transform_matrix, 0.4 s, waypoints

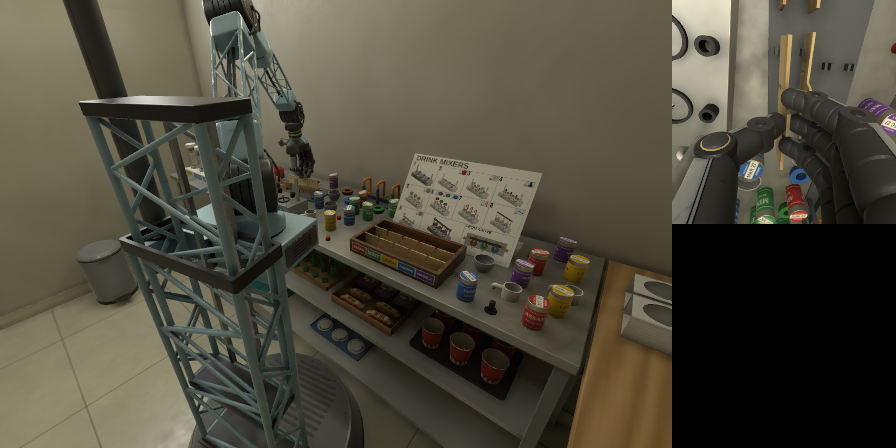R 693 284 931, 13 -1 -99, 99 -10 13, 0, tips 0 -9 174, 30 5 176, 0 13 178, -30 5 176. Base. Camera -435 -510 1367, 78 43 -46, 47 -88 -3
matrix: 0.099 0.986 0.131 0.693 0.995 -0.098 -0.012 0.284 0.002 0.132 -0.991 0.931; gripper: 0.000; thumb: 0.000 -0.009 0.174; index: 0.030 0.005 0.176; middle: 0.000 0.013 0.178; ring: -0.030 0.005 0.176
base: 0.000 0.000 0.000

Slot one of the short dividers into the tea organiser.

matrix: -0.036 0.990 0.135 0.658 0.999 0.036 0.007 0.205 0.002 0.135 -0.991 0.969; thumb: 0.000 -0.002 0.172; index: 0.030 0.004 0.176; middle: 0.000 0.003 0.174; ring: -0.030 0.004 0.176
